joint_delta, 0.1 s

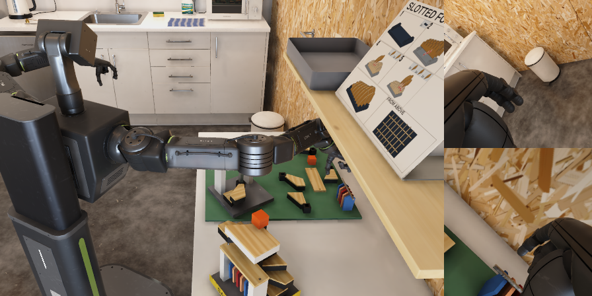R joints 113 78 -122 65 65 -57 55, 495 -694 866, 0 -7 -100, 53 -84 6, 42, tips 13 2 105, 13 77 105, 5 37 63, -8 34 56, -18 33 50. L joints 135 75 -121 111 88 -56 23, 523 319 1001, 14 -4 -99, -96 25 -14, 60, tips 13 -3 105, 20 -75 105, 5 -76 105, -9 -33 56, -18 -32 50. Torso joints 592. Base. Camera -560 -761 1561, 76 37 -53, 44 -90 1

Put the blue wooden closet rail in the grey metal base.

R481471492418530520484499t500500500m500500501r500500500l501499500 L500500500500501499500501t500500500i500500500m500500500r500500500l501500499 B500500500
